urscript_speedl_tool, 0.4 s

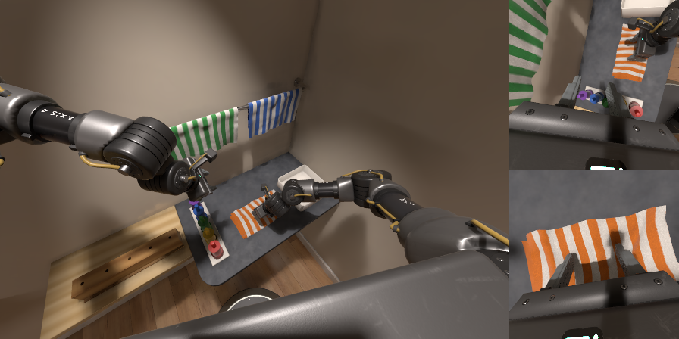R 30 747 400, -27 88 39, 82 -1 58, 72. L -148 437 333, 16 82 56, 48 43 -76, 45. Base. Head -11 49. Camera 772, 0 75 66, 100 0 0

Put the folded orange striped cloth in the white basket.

speedl(in_tool([-0.003, 0.000, 0.007, 0.00, 0.00, 0.00]), a=5) # right
rq_move(88) # right
speedl(in_tool([0.000, 0.000, 0.000, 0.00, 0.00, 0.00]), a=5) # left
rq_move(150) # left
set_base([0.000, 0.000, 0.000])
set_head([0.00, 0.00])
